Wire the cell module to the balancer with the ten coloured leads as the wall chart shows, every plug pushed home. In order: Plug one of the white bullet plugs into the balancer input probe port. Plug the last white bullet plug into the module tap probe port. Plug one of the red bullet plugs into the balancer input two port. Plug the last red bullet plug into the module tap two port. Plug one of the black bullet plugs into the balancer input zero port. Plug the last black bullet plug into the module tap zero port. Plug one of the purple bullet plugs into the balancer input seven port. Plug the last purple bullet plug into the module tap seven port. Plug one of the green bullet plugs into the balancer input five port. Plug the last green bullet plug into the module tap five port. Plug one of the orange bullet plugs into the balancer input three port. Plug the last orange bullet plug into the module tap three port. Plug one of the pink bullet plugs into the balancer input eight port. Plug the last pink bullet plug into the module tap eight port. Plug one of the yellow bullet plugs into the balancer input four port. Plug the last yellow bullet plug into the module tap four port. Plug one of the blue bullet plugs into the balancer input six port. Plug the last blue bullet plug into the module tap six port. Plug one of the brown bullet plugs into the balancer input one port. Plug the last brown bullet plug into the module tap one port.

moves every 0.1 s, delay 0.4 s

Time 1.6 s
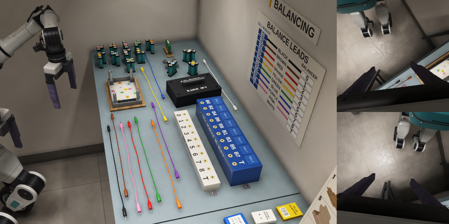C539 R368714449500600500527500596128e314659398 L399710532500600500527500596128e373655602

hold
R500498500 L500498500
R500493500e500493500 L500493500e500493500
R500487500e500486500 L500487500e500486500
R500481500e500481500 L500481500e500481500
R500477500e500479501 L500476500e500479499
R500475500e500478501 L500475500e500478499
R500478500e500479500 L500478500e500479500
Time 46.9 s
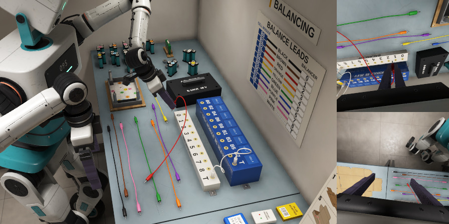C539 R451682412508600501483500598128e385637373 L509714520553584513476500597011e475624579

L507520503e506525505
L503512502
L501505500
hold
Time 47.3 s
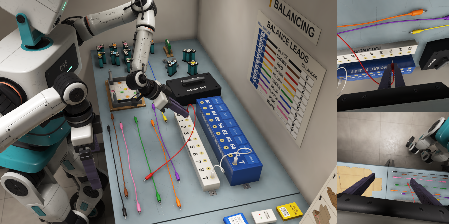C539 R451682412508600501483500598128e385638373 L521723518570570516477501597011e480634570

hold
hold
hold
L500502500
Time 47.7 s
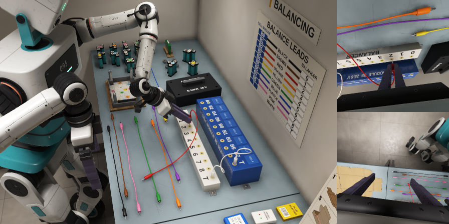C539 R451682412508600501483500598128e385638373 L524729519570570516478501597011e482641571

L500504499
L500506499
L500508499
L499507500
L500505500
L500505500
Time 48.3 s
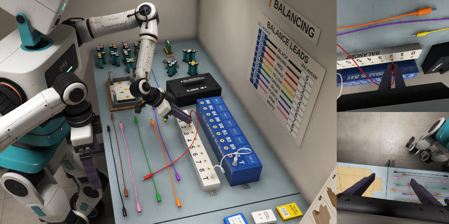C539 R451682412508600501483500598128e385638373 L524730519570570516478500597011e482642571

hold
hold
hold
L499507500
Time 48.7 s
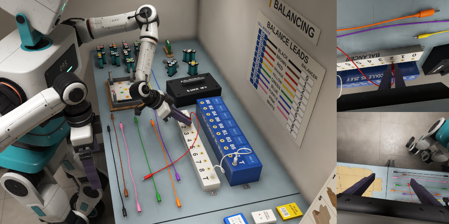C539 R451682412508600501483500598128e385638373 L524732519570569516477501597011e483643570

L499511500e502512502
L499515500e502515501
L498518500e502515502
Le501512503
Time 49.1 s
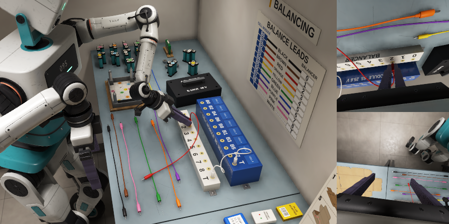C539 R451682412508600501483500598128e385638373 L524733519570569516477501597011e483644570

L498512500
L499507500
L499501500
L499500500
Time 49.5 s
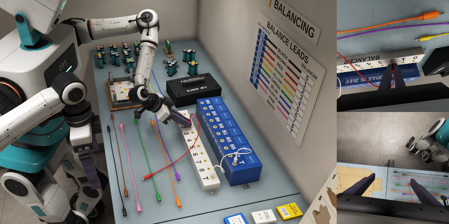C539 R451682412509600501483500598128e385637373 L524735519572567517477501597011e483648570

hold
hold
hold
hold
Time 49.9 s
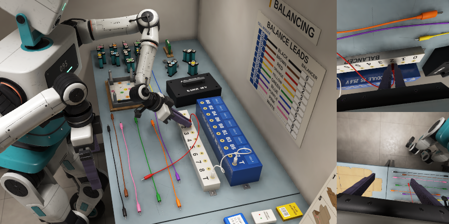C539 R451682412508600501483500598128e385638373 L524735519570569516478500597011e483648571

hold
L500500500500500500514
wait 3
R500501499500501500500 L499499500
R498505494500504500500 L496495499
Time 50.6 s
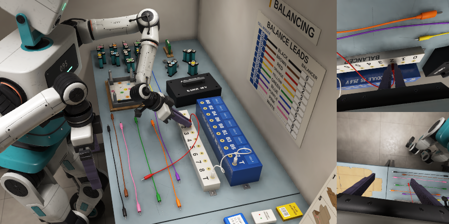C539 R451682412508600501483500598128e385638373 L524735519570570516478501597011e483648571

R496512486500507500500 L491490498
R494521474500513500500 L485480496
R492529464500518500500 L481472494500500501500e497482498
R490532460500520500500 L480470490499499505500e496479497
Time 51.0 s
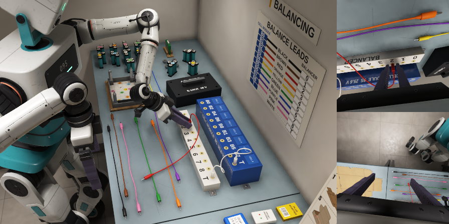C539 R451682412508600501483500599128e385638373 L523735519570570516478500597025e483648571

R490531462500519500500 L480472484498498510503
R493524472500515499500 L479480473496496518500
R495515482499510500500 L478488462493495525504
R498507491499505500500 L477493456491494530500
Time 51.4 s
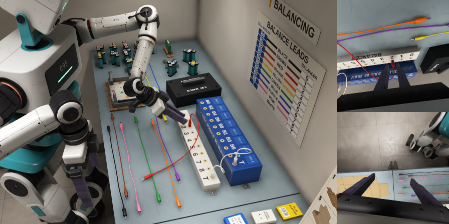C539 R448691401508600500502500600128e377644371 L517726517570570515478501598025e482643571

L476496454489494532500
L475500452488494533500e504517478
L475505452487494532500e504523476
R500500500 L476511452486494532500e503532476
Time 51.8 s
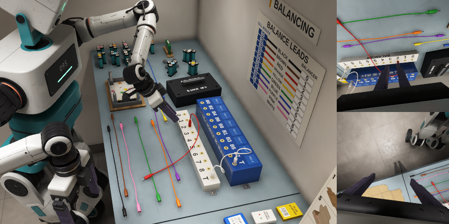C539 R445702388508600498525500597128e368651370 L508717505549586514473500596029e482638568

L476517453486494531500e500538477
L477519455485493530500e498540477
L479520457485494528500
L484523466488495521500
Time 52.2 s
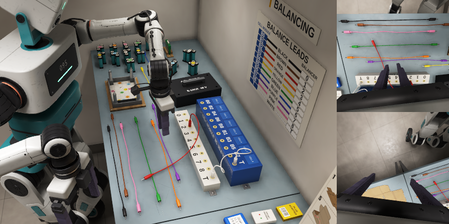C539 R445702388509600498526500596128e368651370 L496717484500600500464500593029e483646558

L489526477492496514500
L495521488496498507500
L498515496
L500508500
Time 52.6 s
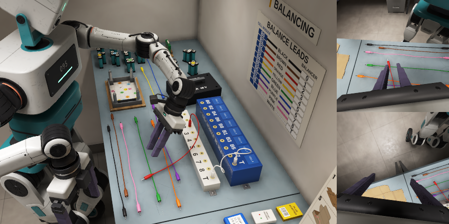C539 R445702388509600497526500596128e368652370 L486724464455587478455500589029e482663546

hold
hold
L500500500500500500500
hold
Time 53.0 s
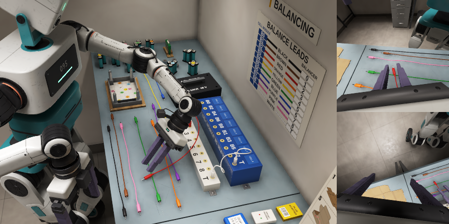C539 R445702388509600498526500596128e368651370 L482733458444578470453500588029e479673540

hold
L501506500498496503500
L501512500496493506500
L501520501496494506500
L500524500497495505500
L500519500498497503500
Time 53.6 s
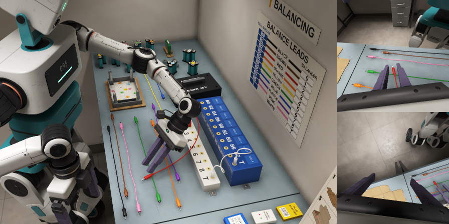C539 R445702388509600498526500596128e368652370 L482734458445578470452500588029e479673541

L500511500
hold
hold
L500501500500500500472
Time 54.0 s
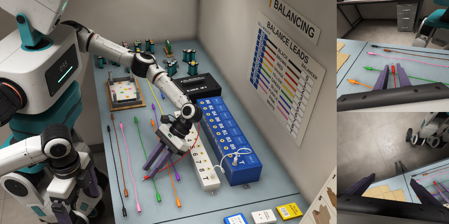C539 R445702388509600498526500596128e368652370 L482742458441571461445500583029e478680543

hold
hold
hold
hold
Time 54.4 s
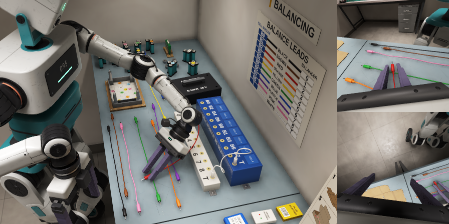C539 R445702388509600498526500596128e368651370 L482745458441570460444500583029e477682543

hold
L500498500
L500490500
L501482500e505488505
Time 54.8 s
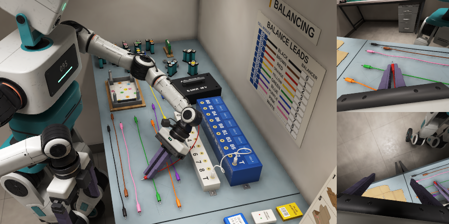C539 R445702388509600498526500596128e368652370 L482745458441570460444500583011e477682543

L501478500
L500479500
L499487500
L500495500
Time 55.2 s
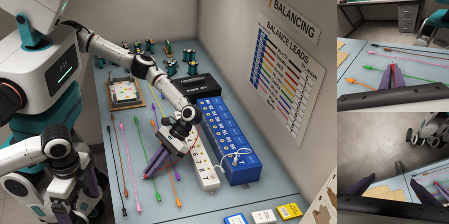C539 R445702388509600498526500596128e368652370 L482742458441570460444500583011e477682544

L500499500500500500500
hold
hold
hold
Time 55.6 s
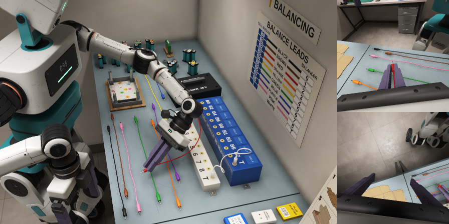C539 R445702388509600498526500596128e368651370 L482735458441570460444500583011e479677546

L504497506502501496500
L509492515505502492500
L515485526509504486500
L520480537513505481500
L523476543515506477500
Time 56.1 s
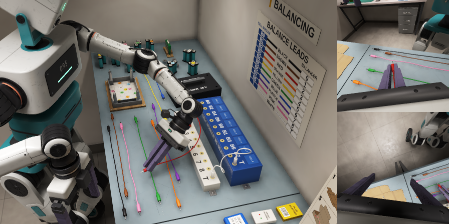C539 R445702388509600498526500596128e368651370 L482735458441570460444500583011e479677546

Re501500500 L524475546515507475500e504456523
L525474547514507475500e501456523
L526474547514507475500
L526475546513507474500
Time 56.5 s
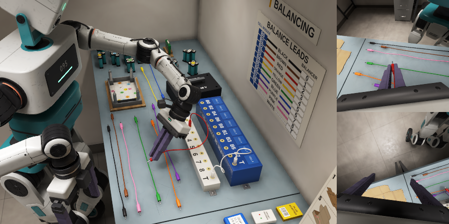C539 R445702388509600498526500596128e368651370 L489729469456586473448501586011e483667553

L525475546512506473500
L525474546512506473500
L525474547512507473500e489474527
L525475546511507473500e488478530
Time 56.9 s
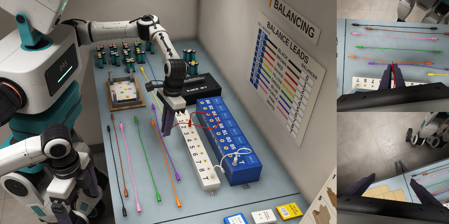C539 R445702388509600498526500596128e368651370 L501717489492600495458501591011e484648565

L526477545509506473500e487485532
L526485539507505477500
L526495531506504482500
L526510521504502489500
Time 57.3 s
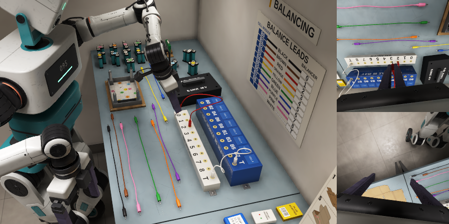C539 R445702388509600498526500596128e368652370 L512706510535593510468501595011e480636577

L526522513501501495500
L525528508
L523529506e504513499
L519525505500500500500
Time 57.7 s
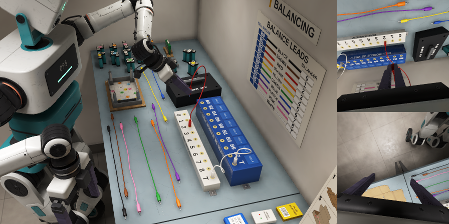C539 R444702388509600498526500596128e368652370 L524699527566574515477501597011e475633590

L514520503
L509514502
L505509501
L502504501
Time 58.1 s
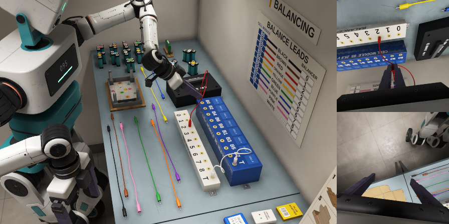C539 R445702388509600498526500596128e368651370 L535710532569571515477501597011e477640592

hold
hold
hold
hold
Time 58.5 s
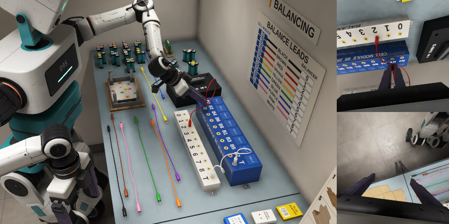C539 R445702388509600498526500596128e368651370 L540717533569571515477501597011e478643591

L500502500
L500504500
L499506499
L499507499
L500507500
L500506500
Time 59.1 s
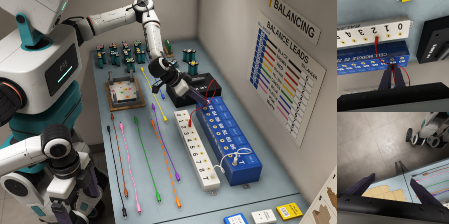C539 R445702388509600498526500596128e368651370 L540718533569571515477501597011e478644591

hold
L500504500
hold
hold
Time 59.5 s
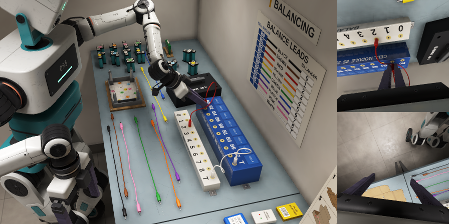C539 R445702388509600498526500596128e368651370 L540720533569570515477501597011e478645591

hold
L499507499
L499513499
L499517499
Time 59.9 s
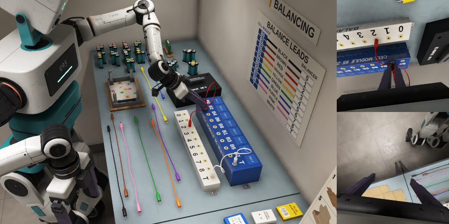C539 R444702388509600498526500596128e368651370 L540721533570570515477501597011e478646591

L498521499e502506497
hold
L498515500
L499508500
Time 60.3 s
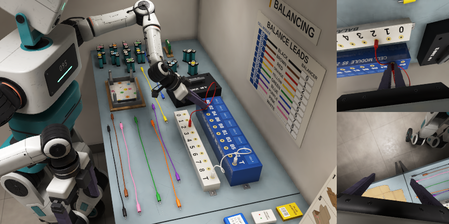C539 R444702388509600498526500596128e368651370 L540722533570569516477501597011e479647590

L499502500
L500500500
hold
hold
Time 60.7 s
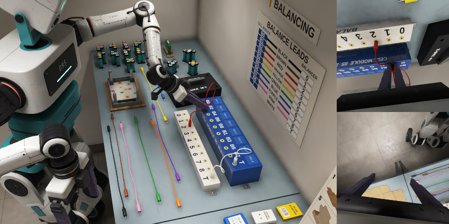C539 R444702388509600498526500596128e368651370 L540723533572568516477501597011e479647589

hold
L499497499
L499493499
L500487500
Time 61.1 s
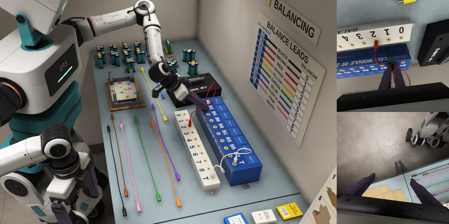C539 R444702388509600498526500596128e368651370 L540723533569570515477501597011e479646590

L500482500500500499500
L499479501
L497486503e497491503
L493493507
L489498511
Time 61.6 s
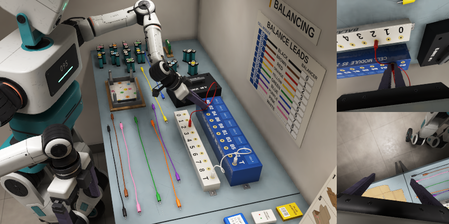C539 R445702388508600498526500596128e368651370 L540722533568572515478501597011e478646591

L488500511
L490502509
L494502505
hold
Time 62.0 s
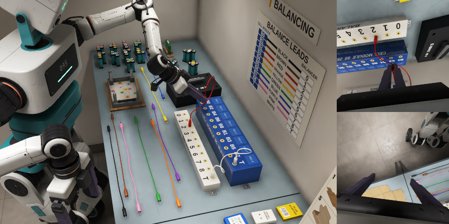C539 R445702388509600498526500596128e368651370 L538715534569571515478501597011e477642593

hold
hold
hold
hold
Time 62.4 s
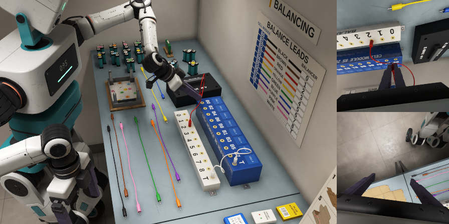C539 R445702388509600498526500596128e368651370 L534715538569570515478501597011e475643598

L501496499
L502491498
L502485498501500500500
L503482497502500500500e500489494
L506481494e500488494
L508483493e501491493
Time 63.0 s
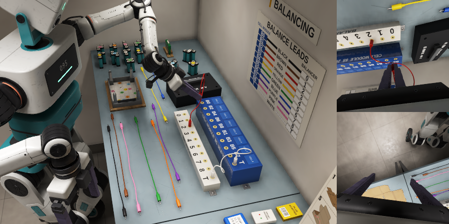C539 R445702388509600498526500596128e368651370 L534714538569570515477501597011e475642598

L507487494
L505491496
L503496498
hold
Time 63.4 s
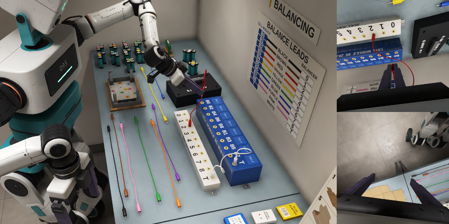C539 R444702388509600498526500596128e368651370 L536706536569570516477499597011e475638596

hold
hold
hold
L503503498
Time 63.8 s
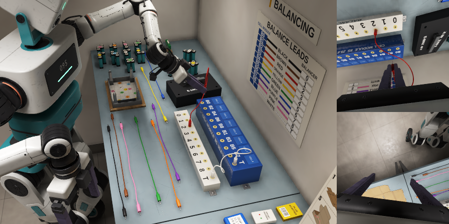C539 R445702388509600498526500596128e368651370 L538703534569570516477499597011e475637594

L506506497
L509511495
L509517494
L506520497
L501520499
L497517500
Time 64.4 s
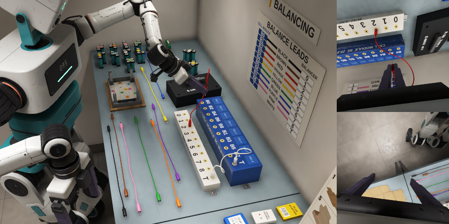C539 R445702388509600498526500596128e368651370 L540705534569570517477499597011e476637593

L495514501e501504499
L495510502
L497506501
L498503501
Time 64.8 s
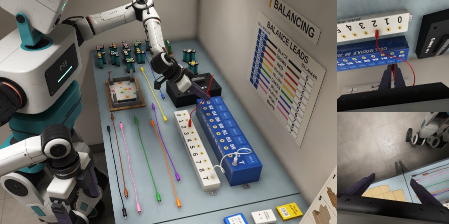C539 R445702388509600498526500596128e368651370 L542713532569570517477499597011e478642590

hold
hold
L500500500
hold
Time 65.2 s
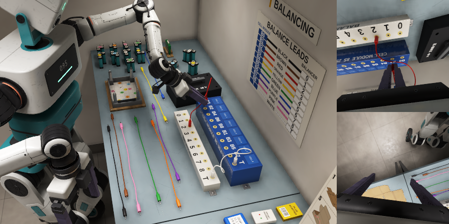C539 R445702388509600498526500596128e368651370 L540717533569570516477500597011e478643590

hold
L500502500
L500504500
L500507500
L500508500
L500507500
L501506500
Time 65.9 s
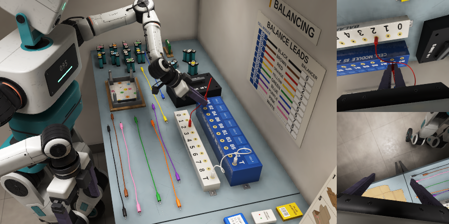C539 R445702388509600498526500596128e368651370 L540718533569570516477499597011e478644590

hold
hold
hold
L500507500
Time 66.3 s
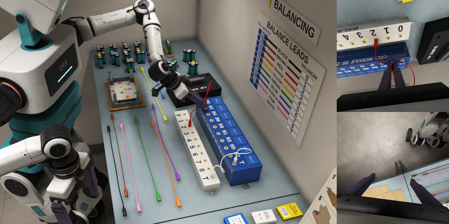C539 R444702388509600498526500596128e368651370 L540721533570570517477499597011e479645590

L500512500
L499517500
L499520500
L499517500
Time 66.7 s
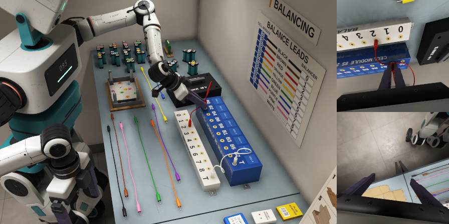C539 R444702388509600498526500596128e368651370 L540721533570570517477499597011e479646589

L499514500e500500500
L499508500
L500502500
L500501500
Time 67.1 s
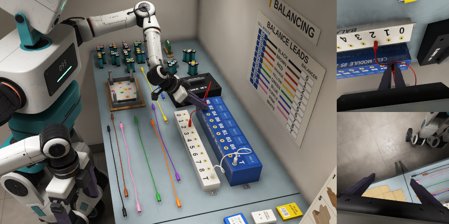C539 R444702388509600498526500596128e368651370 L540723533572567517477500597011e479648589

hold
hold
L500500500500500500514
hold
